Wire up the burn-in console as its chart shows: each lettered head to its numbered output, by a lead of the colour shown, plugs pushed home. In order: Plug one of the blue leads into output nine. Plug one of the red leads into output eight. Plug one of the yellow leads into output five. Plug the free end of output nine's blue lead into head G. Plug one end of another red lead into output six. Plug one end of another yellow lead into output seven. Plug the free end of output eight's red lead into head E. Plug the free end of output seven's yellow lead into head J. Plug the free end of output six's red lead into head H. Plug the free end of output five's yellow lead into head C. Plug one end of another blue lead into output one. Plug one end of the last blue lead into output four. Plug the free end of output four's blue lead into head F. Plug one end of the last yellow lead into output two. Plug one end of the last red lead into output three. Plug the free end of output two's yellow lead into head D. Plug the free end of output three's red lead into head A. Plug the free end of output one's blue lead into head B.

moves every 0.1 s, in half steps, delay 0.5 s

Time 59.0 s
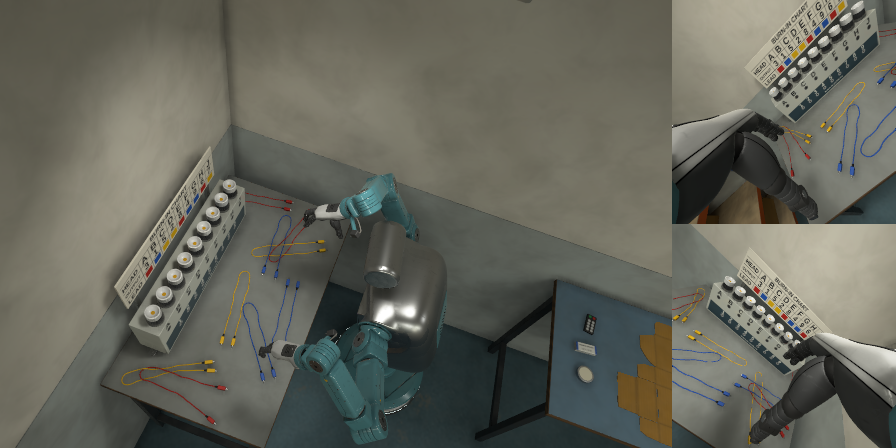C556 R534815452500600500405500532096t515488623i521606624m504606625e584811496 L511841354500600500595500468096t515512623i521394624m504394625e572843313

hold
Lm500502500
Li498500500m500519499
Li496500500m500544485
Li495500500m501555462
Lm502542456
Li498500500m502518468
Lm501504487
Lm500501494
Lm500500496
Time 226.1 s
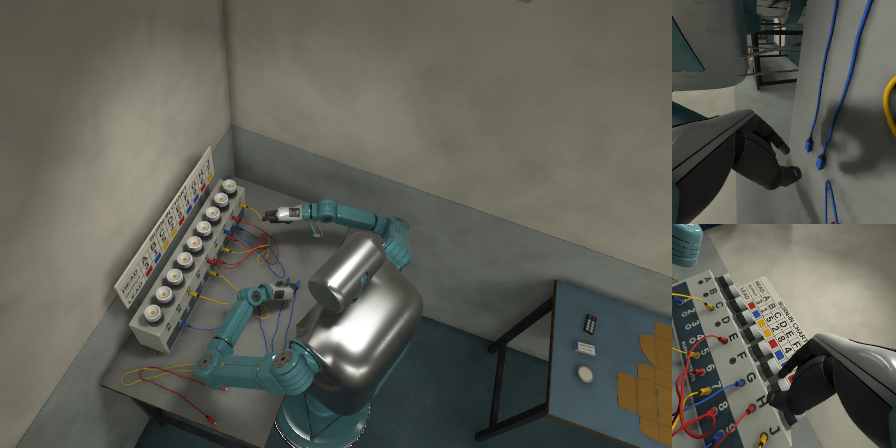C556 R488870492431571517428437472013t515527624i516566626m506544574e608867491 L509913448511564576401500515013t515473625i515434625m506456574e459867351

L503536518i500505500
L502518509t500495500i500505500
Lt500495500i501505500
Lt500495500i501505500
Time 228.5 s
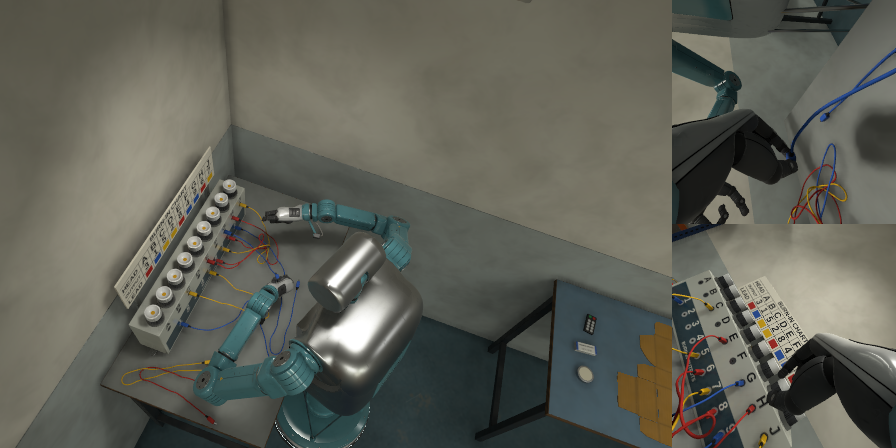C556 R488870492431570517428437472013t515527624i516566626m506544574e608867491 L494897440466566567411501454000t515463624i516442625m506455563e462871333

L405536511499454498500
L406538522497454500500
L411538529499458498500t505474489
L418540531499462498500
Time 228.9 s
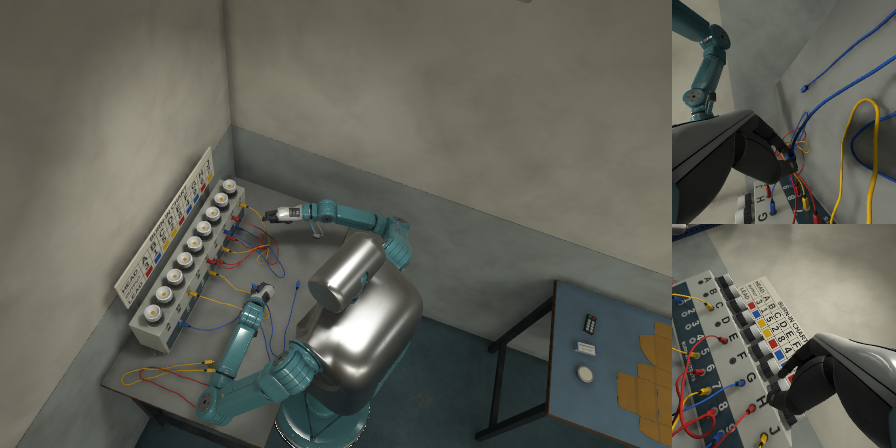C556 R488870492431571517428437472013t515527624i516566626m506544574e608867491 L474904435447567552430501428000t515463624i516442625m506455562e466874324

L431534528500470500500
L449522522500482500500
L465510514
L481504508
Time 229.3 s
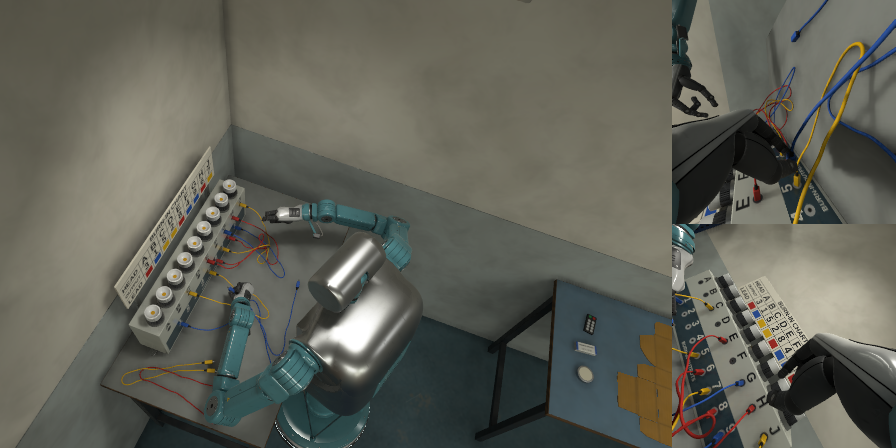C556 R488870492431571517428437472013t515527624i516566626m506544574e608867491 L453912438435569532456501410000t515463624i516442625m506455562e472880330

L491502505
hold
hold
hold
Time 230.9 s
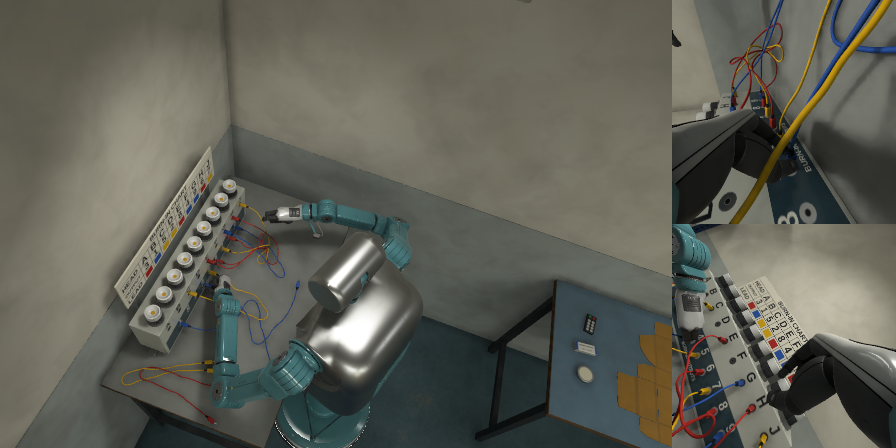C556 R488869492431570517428437472013t515527624i516566626m506544574e608867491 L438917443430567524468500405000t517463624i516442625m506455562e472880338

L490500497t503470486i506531484
L485500497t503469485i506532483
L479498496
L475498497
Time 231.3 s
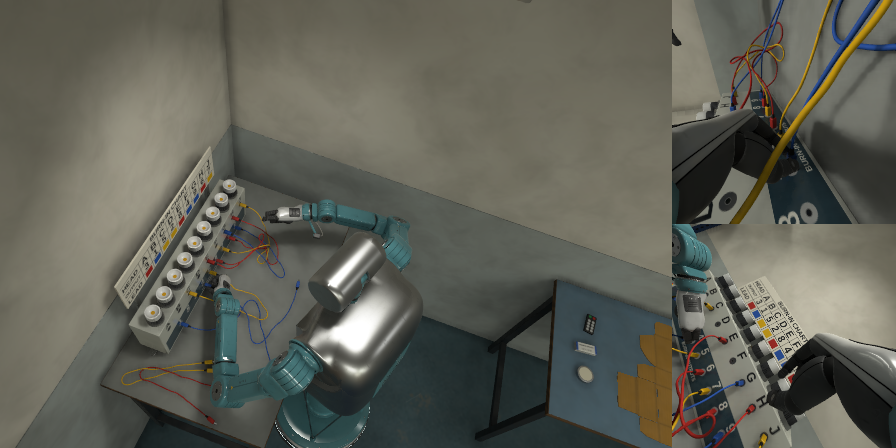C556 R488870492431570517428437472013t515527624i516566626m506544574e608867491 L437917443430567524468500405000t517463624i516442625m506455562e472880339

L473500498
L472502499t502470485
L472506499
hold
hold
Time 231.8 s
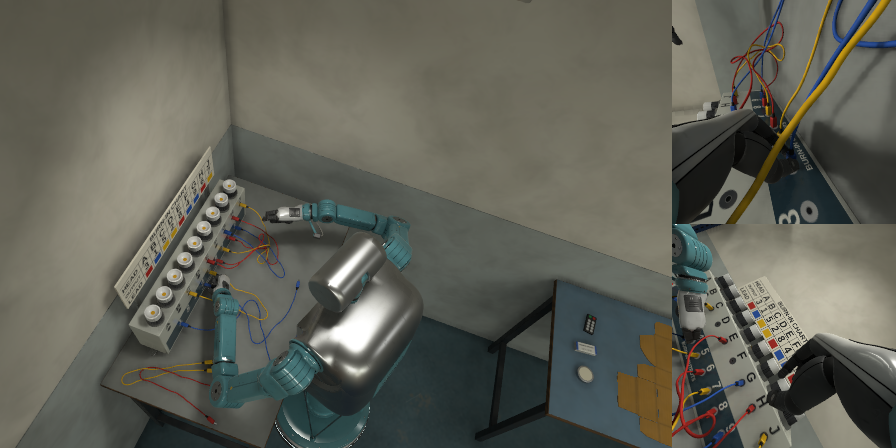C556 R488869492431570517428437472013t515527624i516566626m506544574e608867491 L436916443431568524468501405000t518462624i516441625m507455562e470879338

L482504499t499470485
hold
hold
L490502500t498484494i503518493
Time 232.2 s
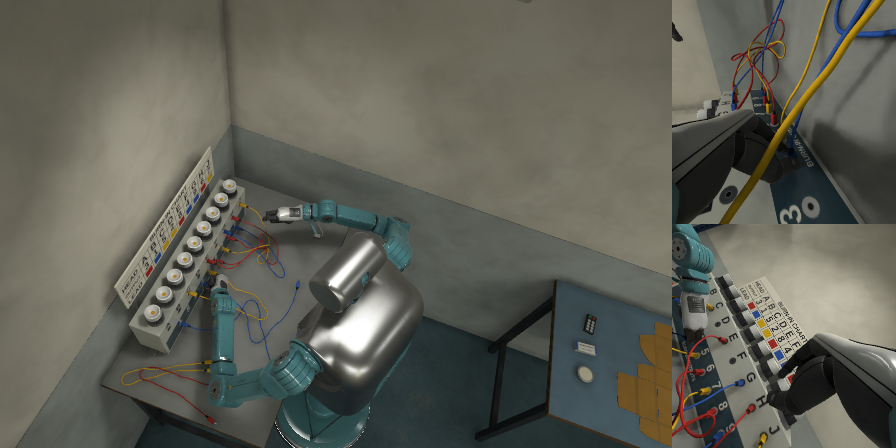C556 R488869492431570517428437472013t515527624i516566626m506544574e608867491 L435917443431568525467501405000t520462624i516441625m507455562e470879339

L497500500500500503500t501500500i500501500
L498498501t500501500i500499500
L497500500500500500500t500501500i500498500
Lt500501499i500498499
Lt500502500i500498500
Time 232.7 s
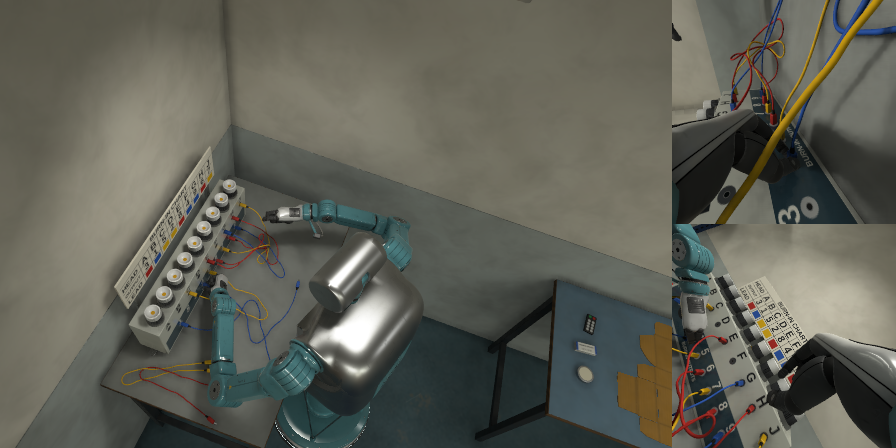C556 R488869492431570517428437472013t515527624i516566626m506544574e608867491 L435917443430568524468501405000t520462624i516441625m507455562e470879339

Lt498508500i500494500m500501504
L503496500t496507500m500500505
L516480495i499497500m500502508
L531462488500502500500t497502500m500500505
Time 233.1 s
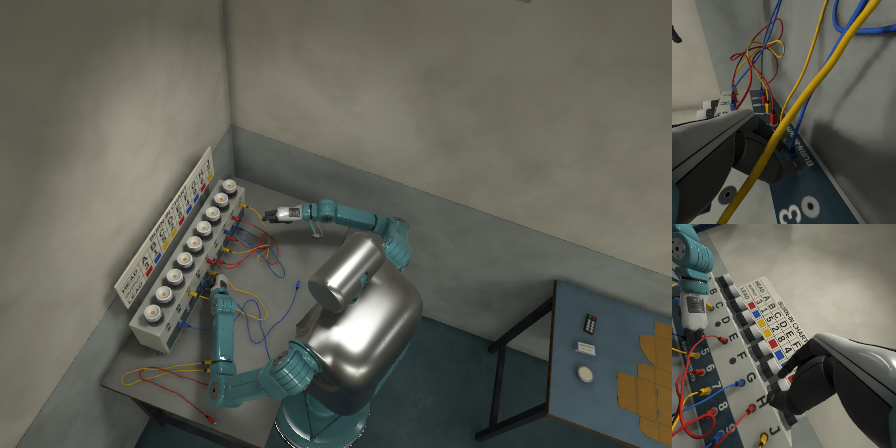C556 R488870492431571517428437472013t515527624i516566626m506544574e608867491 L435917443430567525467500406003t520465624i516439625m507455562e470879339

L546442482500510500500m500499504
L557428479500520500500i500501500m500500502
L568432477500532500500m500500502
L577448475500540503500
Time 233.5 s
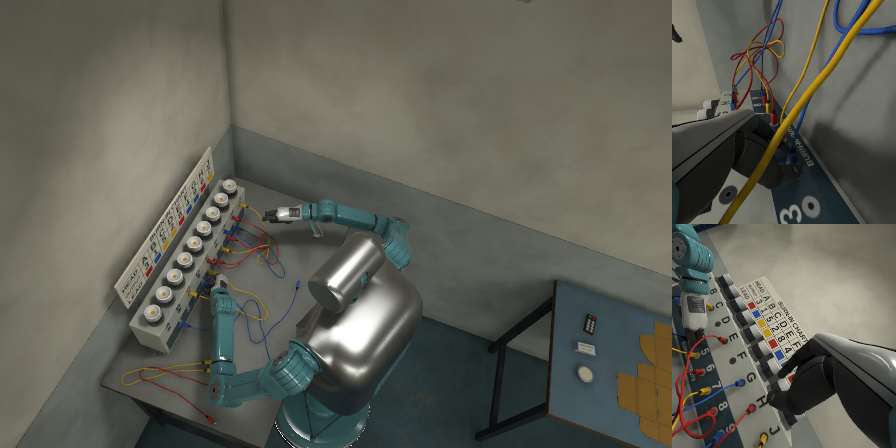C556 R488870492431571517428437472013t515527624i516566626m506544574e608867491 L436915443430567525467501406012t517472624i515433625m507456568e470879338

L586468481500544503500m500500502
L594482488500546500500
L598492495500546500500
L597496501500546500500
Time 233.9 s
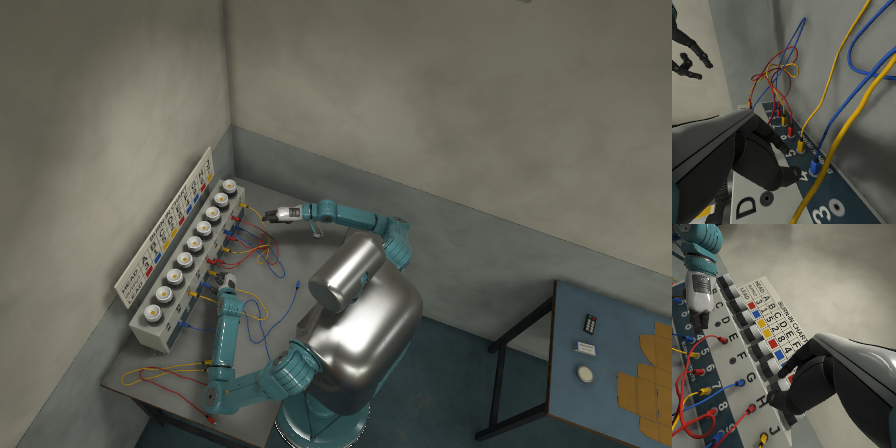C556 R488870492431570517428437472013t515527624i516566626m506544574e608867491 L448902439434567534455501411013t516473624i515433625m507456572e466875331

L596500504500546500500
L596502506500544500500
L596502509502544499500
L595504512502546499500e492498539
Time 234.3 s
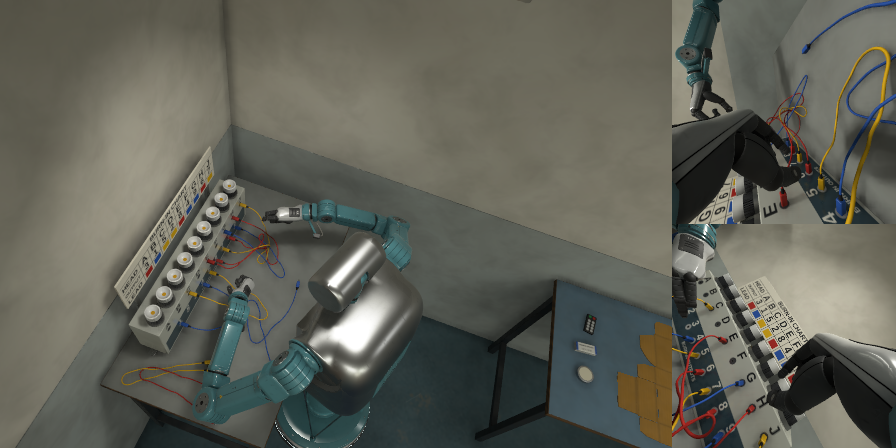C556 R488870492431571517428437472013t515527624i516566626m506544574e608867491 L467897437447566553429500429013t516473624i515434625m507456573e462870326

L595508515500546500500e492498549
L593512519500544500500
L589522520500544500500
L583532522500544500500
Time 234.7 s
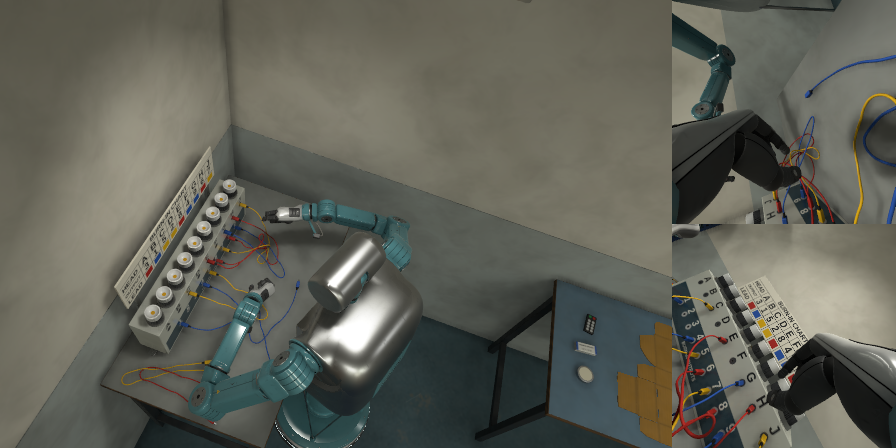C556 R488870492431571517428437472013t515527624i516566626m506544574e608867491 L488897439466565567411500455013t516473624i515434625m507456574e459867330

L563548519502542499500
L543560517502538499500
L523554513500526500500
L510538510500514500500
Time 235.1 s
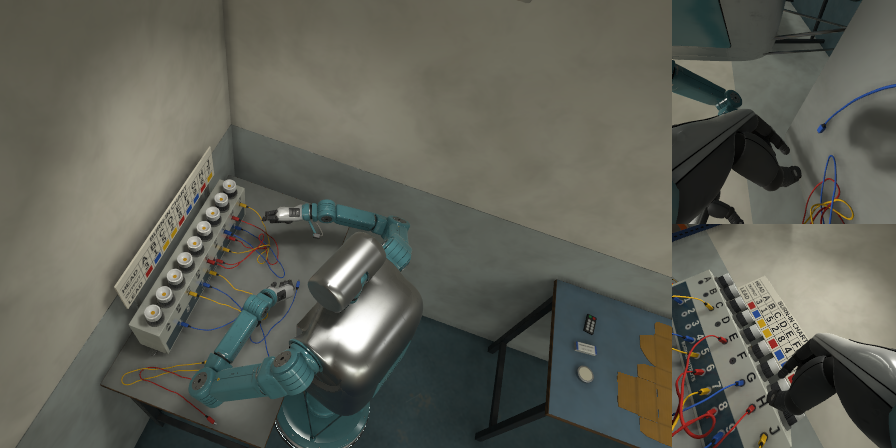C556 R488870492431571517428437472013t515527624i516566626m506544574e608867491 L511901443492565576401499490013t516473624i515434625m507456574e458867341

L502524506500506500500
L500514503
hold
hold
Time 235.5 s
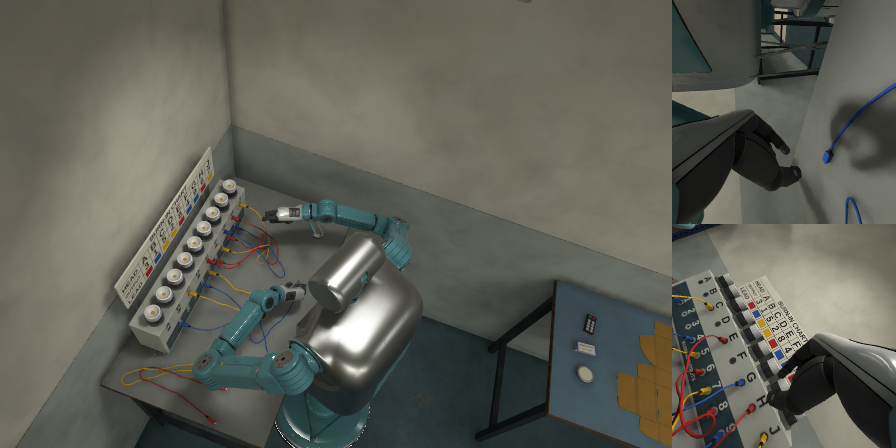C556 R488870492431571517428437472013t515527624i516566626m506544574e608867491 L519910446509564576401499512013t516473624i515434625m507456574e459867352

L500500500
hold
hold
L501518512
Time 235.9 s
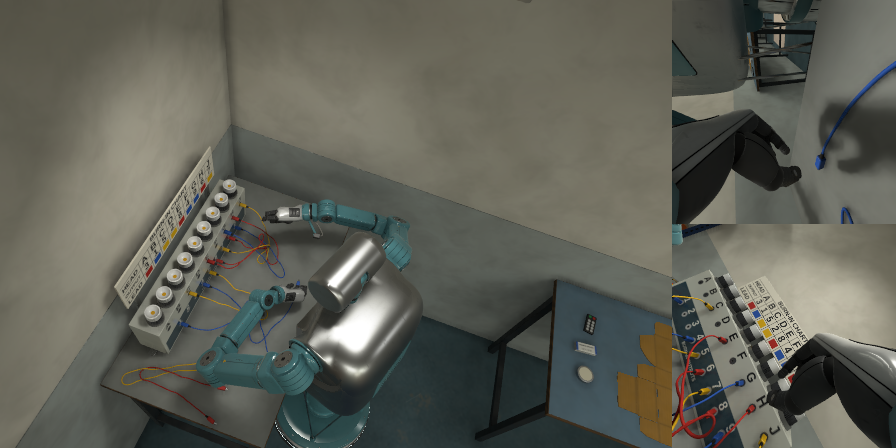C556 R488870492431571517428437472013t515527624i516566626m506544574e608867491 L520914447511564576401499514013t516473624i515434625m507456574e460868353

L503538520500502500500
L504552528
L504554528502500499500t499498500i500503500
L503546523t499496500i500505500
L502534516500500500500t500496500i501505500
L502518509t500496500i501506500
Lt500497500i500505500
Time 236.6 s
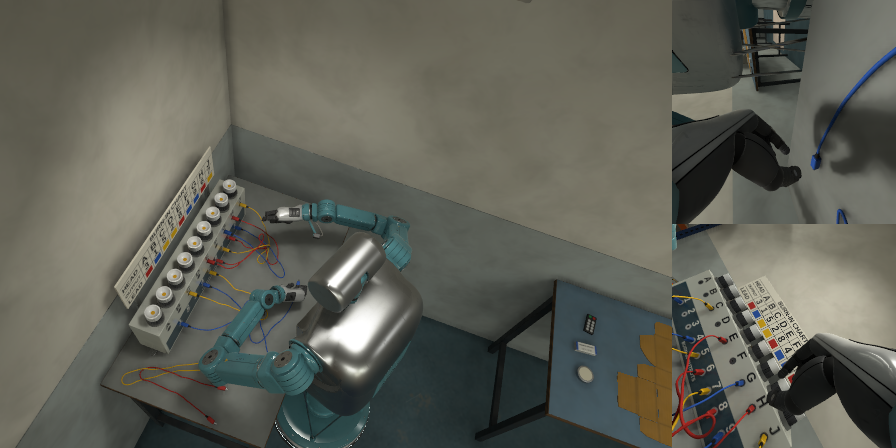C556 R488870492431571517428437472013t515527624i516566626m506544574e608867491 L520919450511564576401500515013t516473624i515434625m507456574e464871357

Lt500497500i500505500
Lt500497500i501506500
Lt500495499i501506498
Lt502485495i503516493m500500498
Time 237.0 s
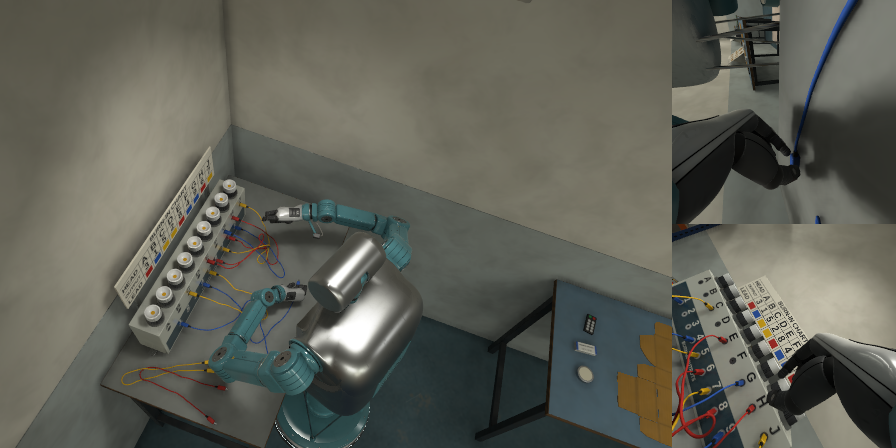C556 R488870492431571517428437472013t515527624i516566626m506544574e608867491 L521928454512564576401500515007t515469624i516438626m507456574e469875360

Lt503475489i505525487m500500497
L498488501t503473488i505525487m500500497
L496464501500498500500t503473488i505526487m500500497
L485444504500486500500m500500497
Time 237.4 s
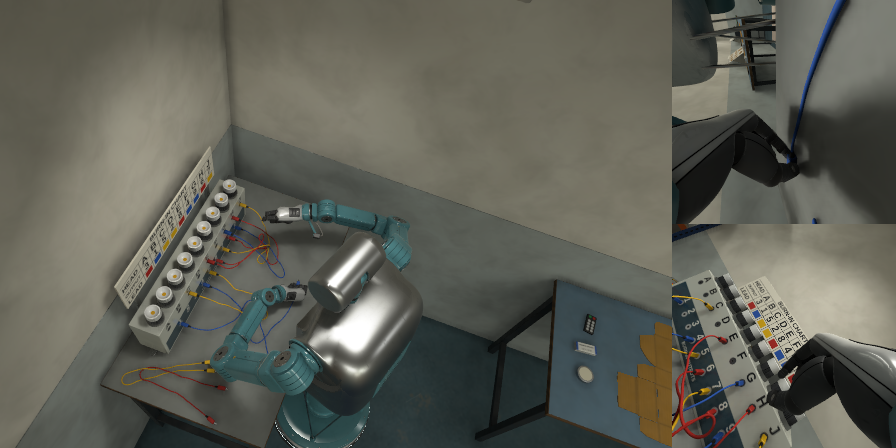C556 R488870492431571517428437472013t515527624i516566626m506544574e608867491 L521928454512564576401500515003t515467625i516443626m507456574e469875360

L471434508498472501500m500500497
L453434511500460500500m500500497
L441442515502454499500
L432450517500450497500t504474489m500500497
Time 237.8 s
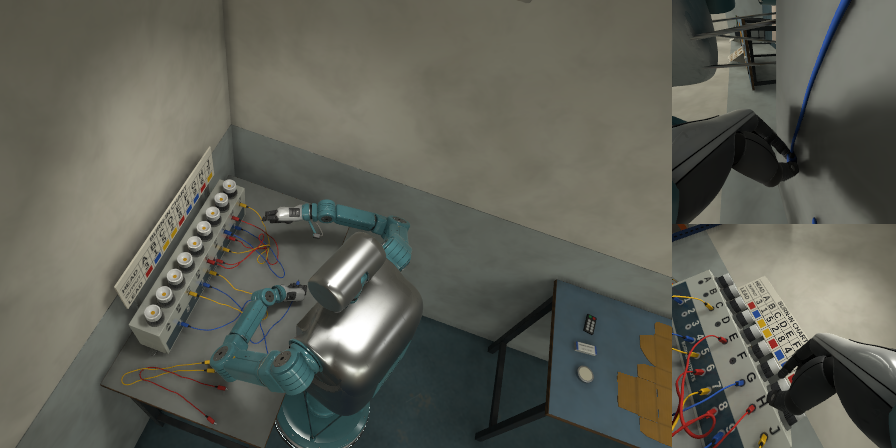C556 R488870492431571517428437472013t515527624i516566626m506544574e608867491 L521926455511564576401500515001t515466624i516444625m507456571e468874360

L426456519499450498500
L422460520500450500500m500500497
L420462521501450502500
L423462522501448502500
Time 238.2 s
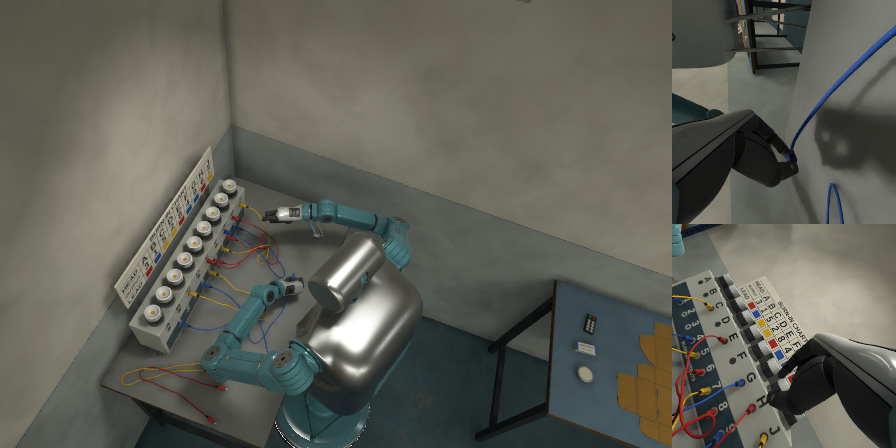C556 R488870492431570517428437472013t515527624i516566626m506544574e608867491 L512913456494564576400499493000t515465624i516444625m507456567e462869355

L423462522500448500500
L422464523500450500500
L420466524500450500500
L418472525500450500500
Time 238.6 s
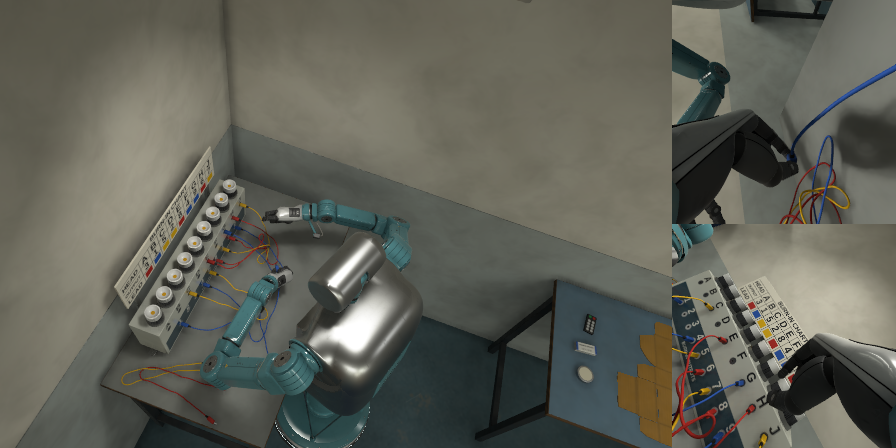C556 R488870492431571517428437472013t515527624i516566626m506544574e608867491 L496904460469564570409500459000t515465624i516444625m507456564e465874351

L417478527501450502500
L418490528500452503500
L422504527498454501500
L433512524500466500500
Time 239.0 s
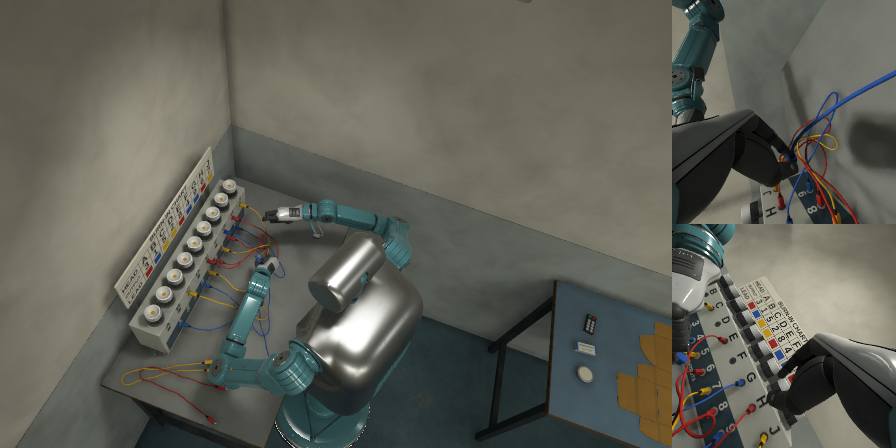C556 R488870492431571517428437472013t515527624i516566626m506544574e608867491 L476895465444564552433500426000t515465624i516444625m507456563e471877355

L451514518500482500500
L467510513
L482506506
L492502503
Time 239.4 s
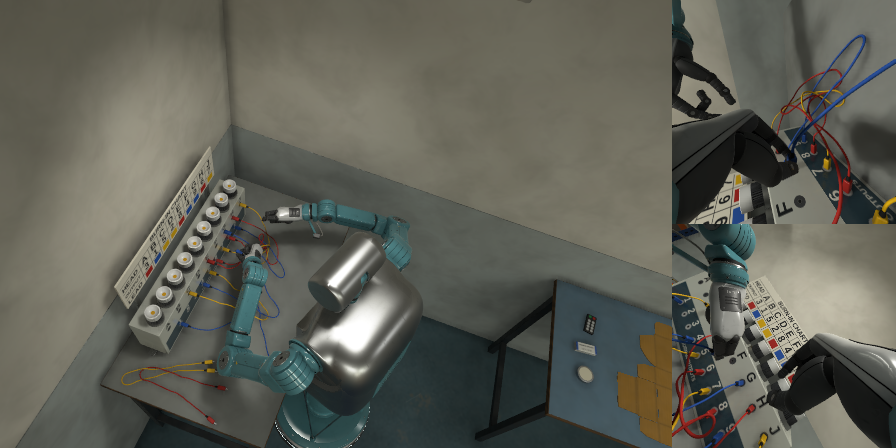C556 R488870492431571517428437472013t515527624i516566626m506544574e608867491 L460892469430564532458500409000t515465624i516444625m507456563e476878365

L496500501
hold
L500500500
hold
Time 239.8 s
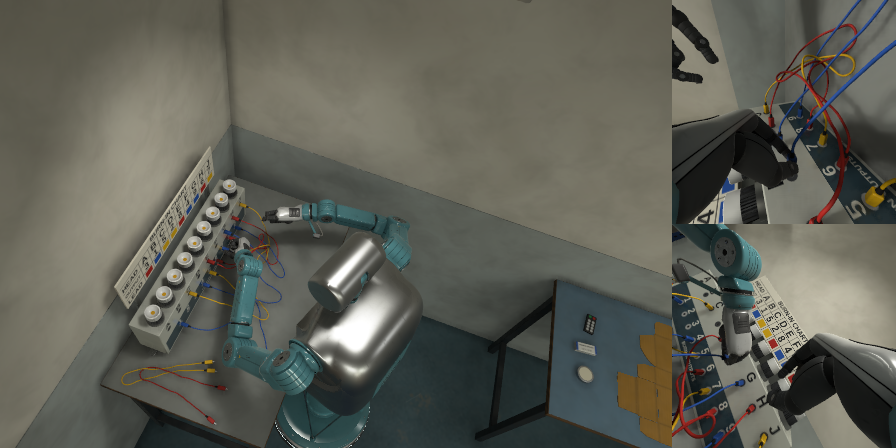C556 R488870492431571517428437472013t515527624i516566626m506544574e608867491 L450894472427564523470500405000t515465624i516444625m507456563e476876368

hold
Lt505473489m500499499
hold
hold
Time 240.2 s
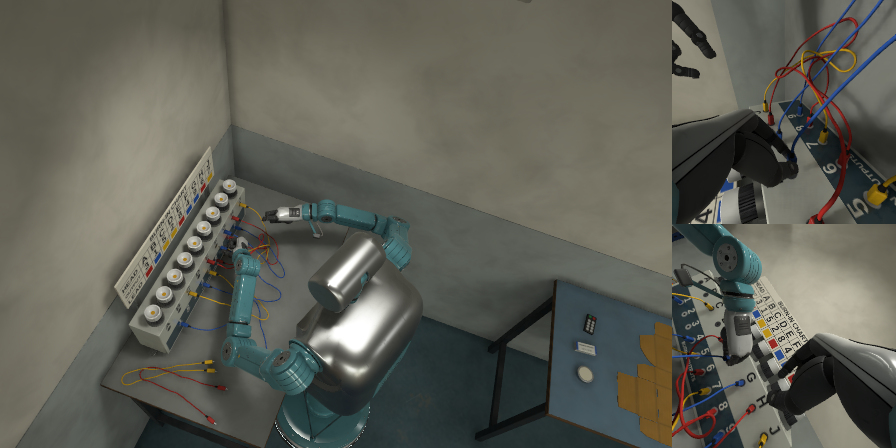C556 R488870492431571517428437472013t515527624i516566626m506544574e608867491 L450894472427564524469500405000t515465624i516444625m507456563e476876368

L502500499
hold
hold
hold
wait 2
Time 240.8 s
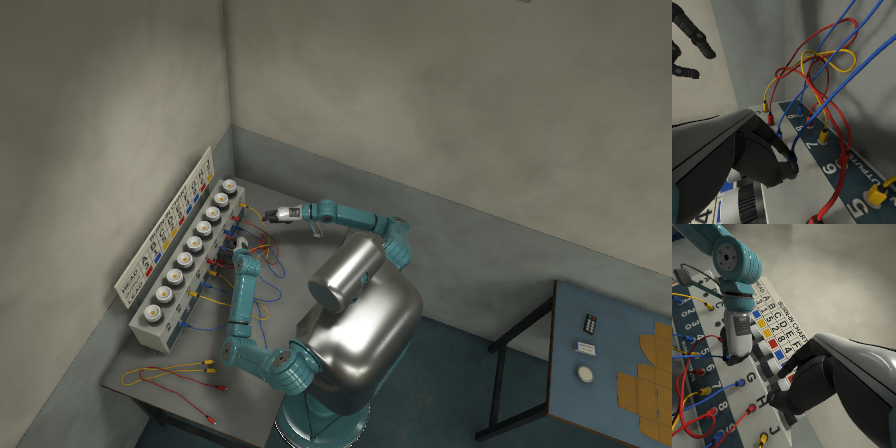C556 R488870492431571517428437472013t515527624i516566626m506544574e608867491 L450894472427564524469500405001t515465624i516444625m507455562e476876368

L498500504t505470486i505528485
L496500505499500498500t506468485i506530484
L494500505i506531483
L491500505
L488500504
L488498504
L486498501
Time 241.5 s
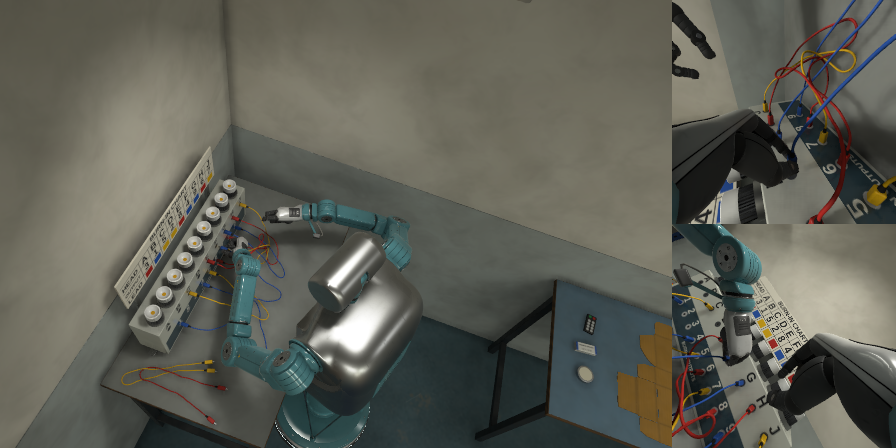C556 R488870492431571517428437472013t515527624i516566626m506544574e608867491 L449895473427565523469500405001t516465624i516444625m507455562e476876369

L484498499
L479498499
L475498497
L473502498500498500500
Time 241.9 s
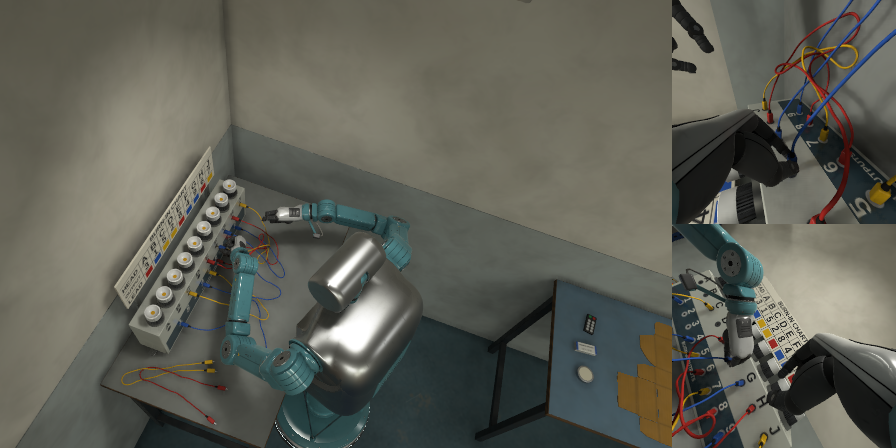C556 R488870492431571517428437472013t515527624i516566626m506544574e608867491 L448895473428565523469500405001t516465624i516444625m507455562e475875370

L473504498
L474508500t501469485
L476510498
hold
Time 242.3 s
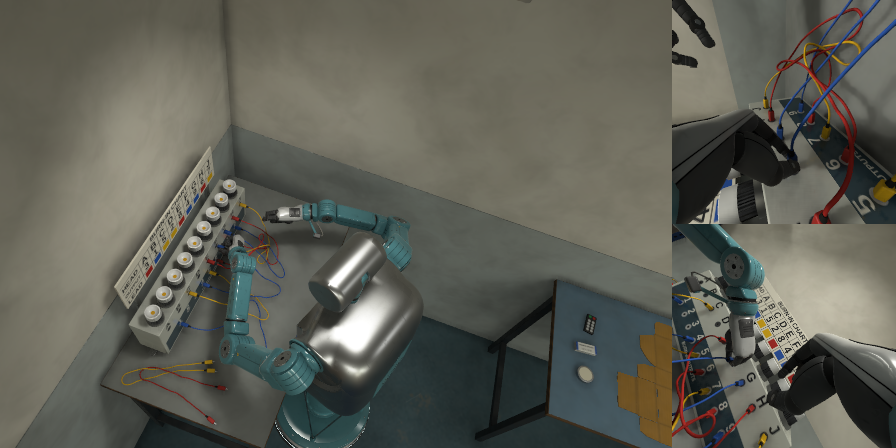C556 R488869492431570517428437472013t515527624i516566626m506544574e608867491 L446894474428565524468500405001t518465624i516444625m507455562e474874370

hold
L476510498
L476512498
L477510500
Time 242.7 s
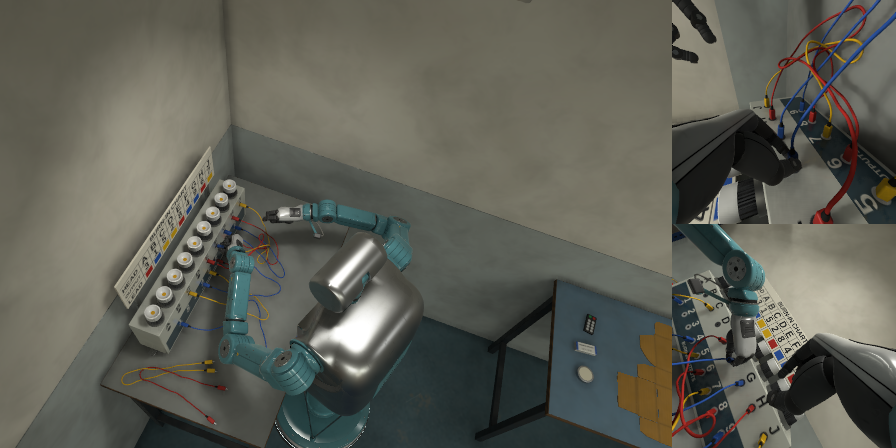C556 R488869492431570517428436472013t515527624i516566626m506544574e608867491 L445894474429566524469501405000t521464623i516444625m507455562e473874370

L478506502
L478504502
L478502502
hold
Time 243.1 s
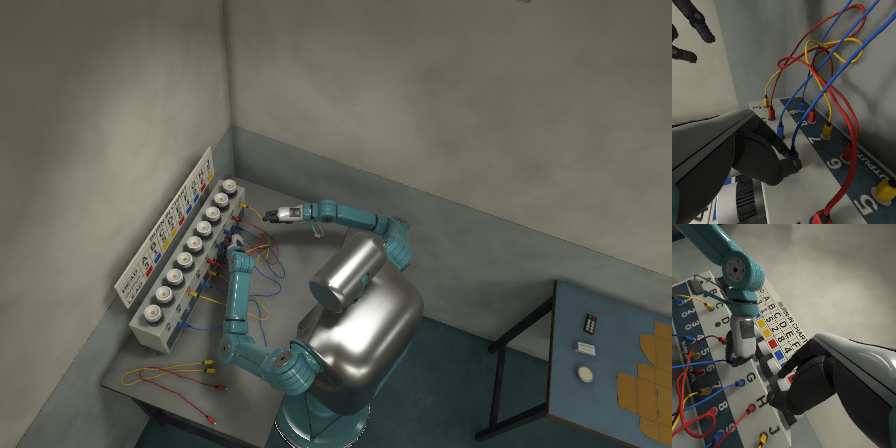C556 R488869491431570517428436472013t515527624i516566626m506544574e608867491 L445894474428565524469501405000t522464623i516444625m507455562e473874370

L480502500
hold
hold
L479500499
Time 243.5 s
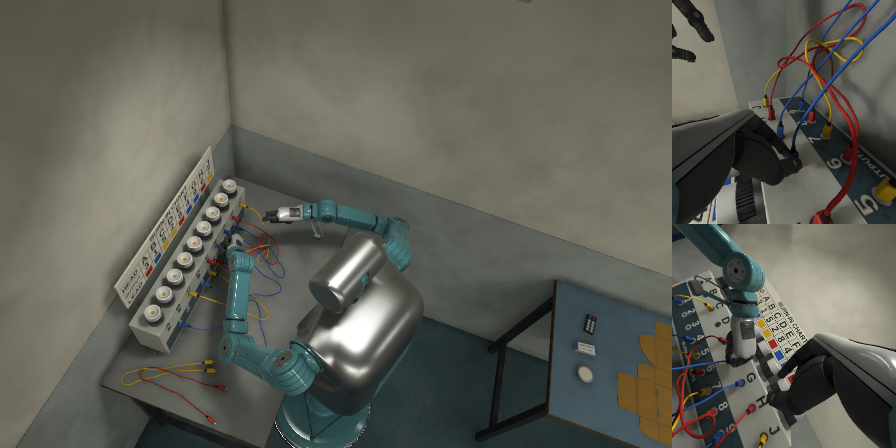C556 R488869491431570517428437472013t515527624i516566626m506544574e608867491 L445894474428566524469501405000t523464623i516444625m507455562e473873370

L478498497
L477500493
L477502490
L477506490
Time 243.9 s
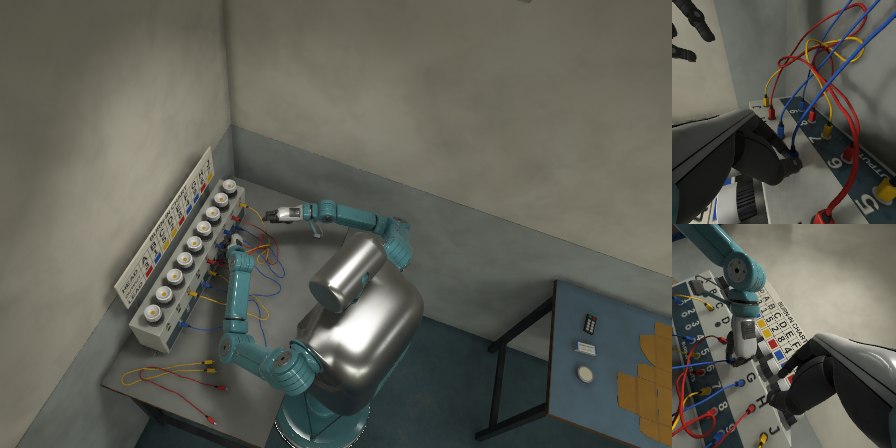C556 R488869491431570517428437472013t515527624i516566626m506544574e608867491 L445894474428566524469500405000t523464623i516444625m507455562e473873370

L478510492
Li507533482
L479510493
hold
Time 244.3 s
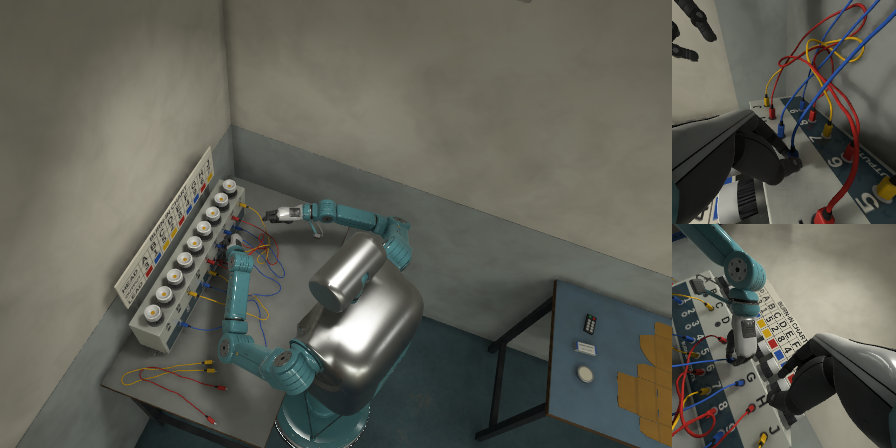C556 R488869492431570517428436472013t515527624i516566626m506544574e608867491 L445893474429566524468501405000t523464623i516443625m507455562e473873370

hold
hold
L490504497498498501500t498485495i503518493
L498500501t499500500i500501500
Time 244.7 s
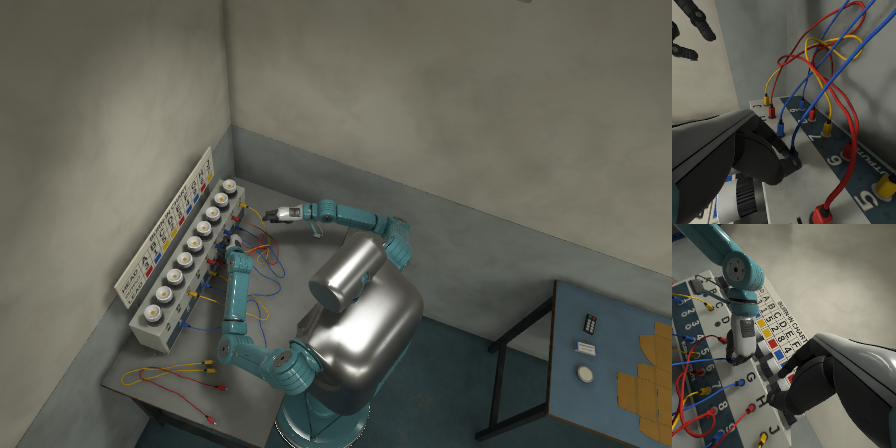C556 R488869492431570517428437472013t515527624i516566626m506544574e608867491 L444894474428565525468501405000t522464623i516443625m507455562e473873369

L498500501500498500500t500501500i500499500
Lt500501500i500498500
Lt500501499i500498499
Lt500502500i500498500
Lt497507500i499492499m500501504
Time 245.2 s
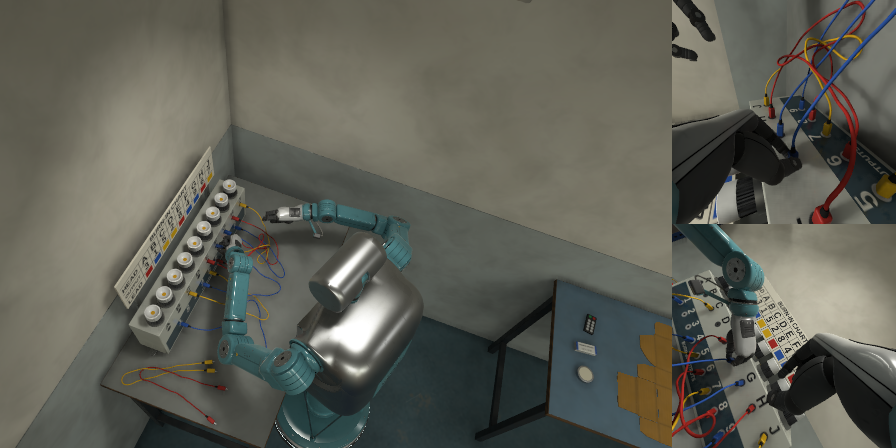C556 R488870492431571517428437472013t515527624i516566626m506544574e608867491 L444894474428565524469501405002t522466624i516442626m507455562e473874370

L504498499t495507501i499493500
L518482494t494504501i499495500m499501508
L533462487499500498500i500499500m499500505
L546444472497498490500m500500504
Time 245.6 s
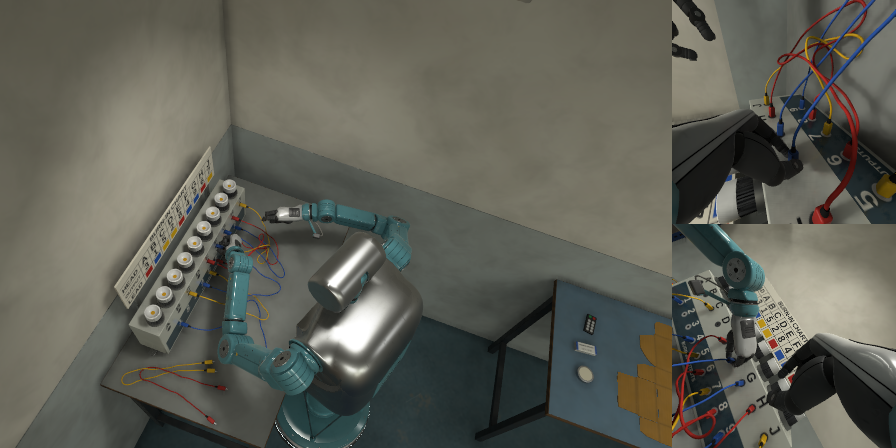C556 R488870492431571517428437472013t515527624i516566626m506544574e608867491 L444894474428565524469501405005t522467623i516440625m507455562e473874370

L551436455493494478500t499500500m500500502e486490498
L544446436490490465500t499500500m500500502e461476485
L533464421487488457500m500500502e452474471
L521482410486488453500m500500502e467488460
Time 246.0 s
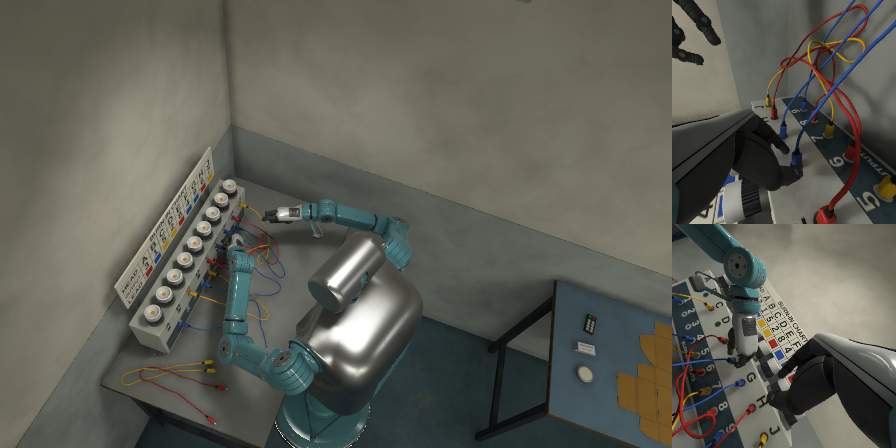C556 R488870492431571517428437472013t515527624i516566626m506544574e608867491 L449888472429566524469501405013t516473624i515433625m506456570e473874369

L515490405488488451500m500500502
L511500403489488453500m500500502
L504508404489488453500
L495514402490488452500
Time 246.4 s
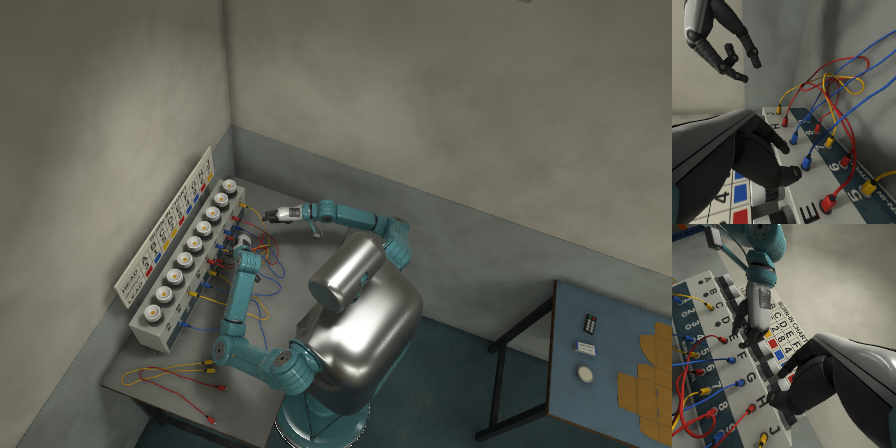C556 R488870492431571517428437472013t515527624i516566626m506544574e608867491 L457880460443581516475502403013t515473624i515433625m506456572e467871366

L490520402492488451500
L484526404492486451500
L478532406493486452500
L474536408495488451500
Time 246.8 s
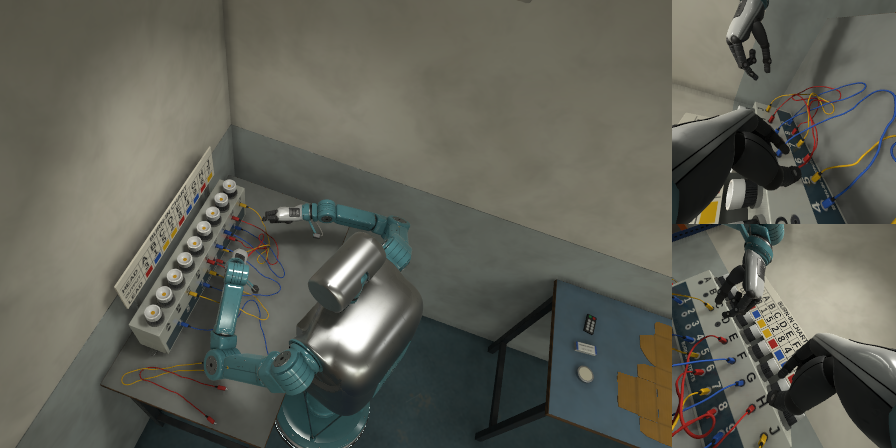C556 R488870492431570517428437472013t515527624i516566626m506544574e608867491 L461880437476597505484501401013t515473624i515433625m506457574e465873354

L470540409498488451500
L465544413498488451500e524508436
L462546415499488453500e524506449
L460550419499488453500
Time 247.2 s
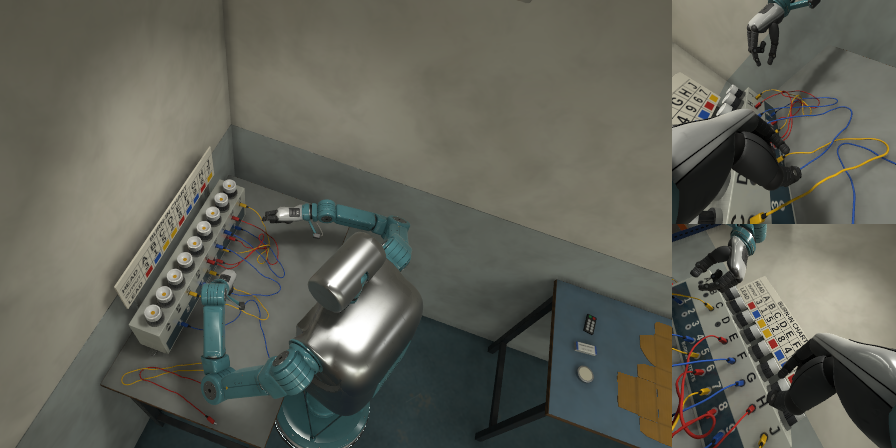C556 R488870492431570517428437472013t515527624i516566626m506544574e608867491 L459886417510599500493501400013t515473624i515433625m506456574e466876338

L457552419500488454500
L459556421502488453500
L460558422502488453500
L462558428502490458500
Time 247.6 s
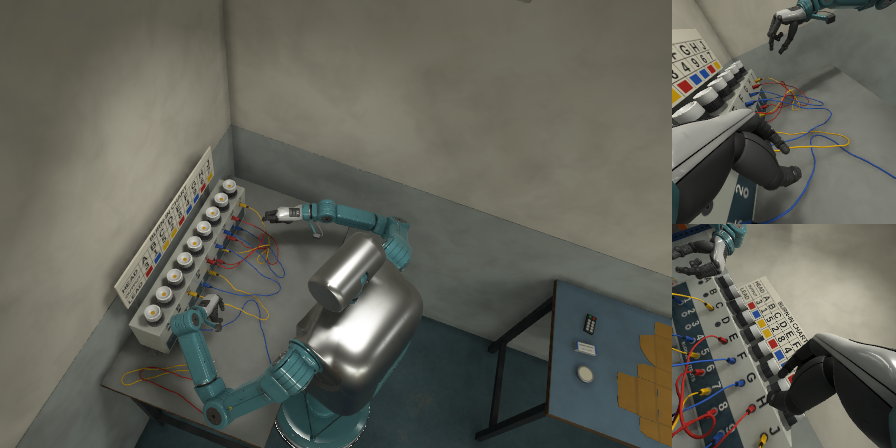C556 R488869492431570517428437472013t515527624i516566626m506544574e608867491 L453895399544590502502501400013t515473624i515433625m506456574e471877323

L464554437503490462500
L476546453502492473500
L488534471501496484500
L496522485
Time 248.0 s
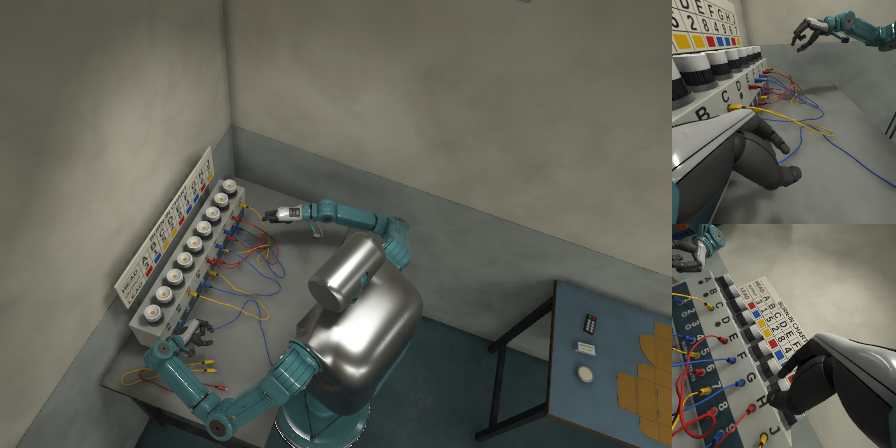C556 R488870492431571517428437472013t515527624i516566626m506544574e608867491 L446904385568573508510501401013t515473624i515433625m506456574e472877318

L499512496
L500506497
L500502500
L500502500500500500500
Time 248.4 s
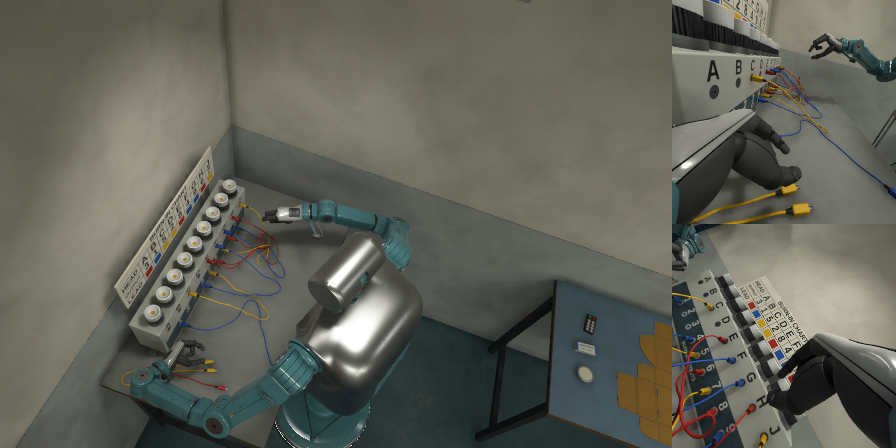C556 R488870492431571517428437472013t515527624i516566626m506544574e608867491 L441913374582556514516501401013t515473624i515433625m506456574e469875321

hold
L500500500
hold
Le489486483
Le484476472
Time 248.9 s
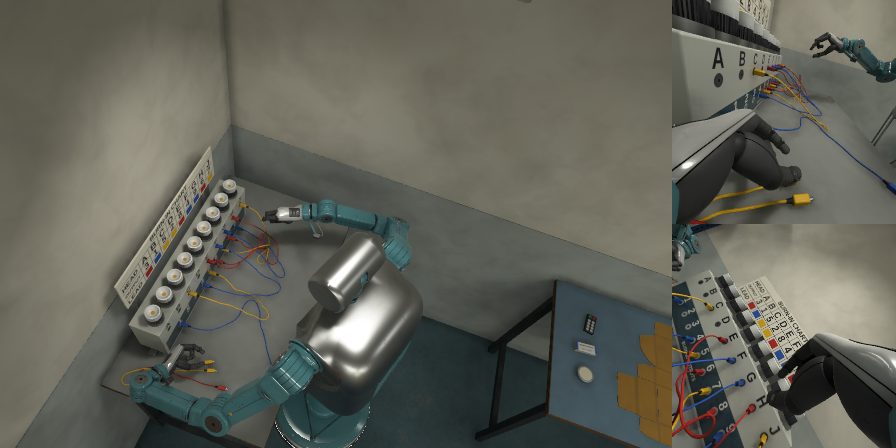C556 R488870492431571517428437472013t515527624i516566626m506544574e608867491 L441915374582556513516500401013t515473624i515433625m506456574e469875321

Le481472472
Le482472476
Le481472479
Le482472483
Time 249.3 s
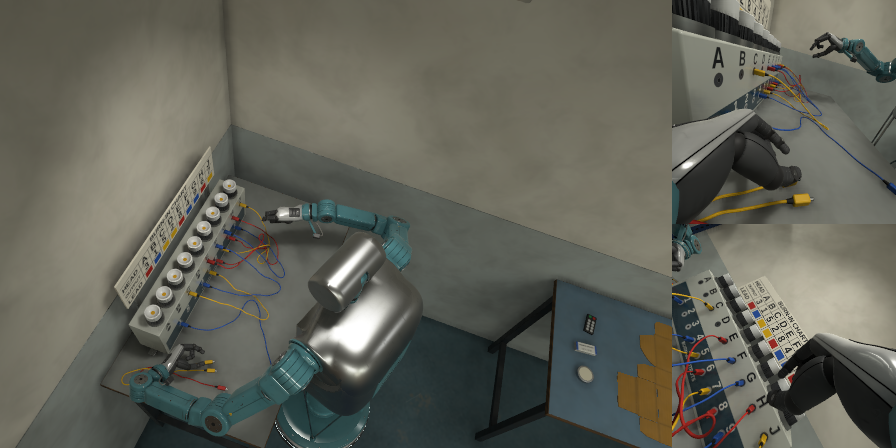C556 R488870492431571517428437472013t515527624i516566626m506544574e608867491 L441915374582556513516500401013t515473624i515433625m506456574e468874320

Le482472486
Le483474488
hold
hold
